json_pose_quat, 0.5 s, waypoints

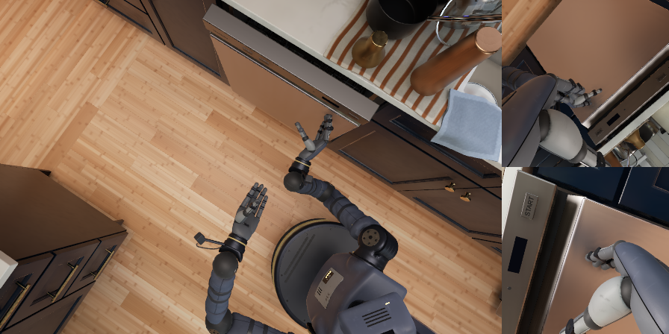R 488 -451 552, 68 -66 32, -66 -74 -14, 96, tips 15 -12 123, 21 105 124, 4 104 126, -12 107 122, -28 105 102. L 519 -135 650, -1 -93 38, -19 37 91, 96, tips 15 12 123, 21 -106 124, 4 -106 125, -12 -106 122, -28 -104 103. Camera 533 -117 1492, 5 -9 -99, -84 -54 0
{"right": {"position": [0.488, -0.451, 0.552], "rotation": [0.251, 0.523, -0.261, 0.772], "gripper": 0.096, "thumb": [0.015, -0.012, 0.123], "index": [0.021, 0.105, 0.124], "middle": [0.004, 0.104, 0.126], "ring": [-0.012, 0.107, 0.122], "little": [-0.028, 0.105, 0.102]}, "left": {"position": [0.519, -0.135, 0.650], "rotation": [0.827, 0.554, -0.055, 0.077], "gripper": 0.096, "thumb": [0.015, 0.012, 0.123], "index": [0.021, -0.106, 0.124], "middle": [0.004, -0.106, 0.125], "ring": [-0.012, -0.106, 0.122], "little": [-0.028, -0.104, 0.103]}}

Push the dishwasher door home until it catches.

{"right": {"position": [0.487, -0.500, 0.565], "rotation": [0.230, 0.511, -0.318, 0.765], "index": [0.021, 0.111, 0.122], "middle": [0.005, 0.114, 0.124], "ring": [-0.012, 0.113, 0.120], "little": [-0.028, 0.104, 0.102]}, "left": {"position": [0.519, -0.136, 0.651], "rotation": [0.826, 0.555, -0.056, 0.077], "index": [0.021, -0.106, 0.125], "middle": [0.004, -0.106, 0.126], "ring": [-0.012, -0.107, 0.122], "little": [-0.028, -0.103, 0.103]}}
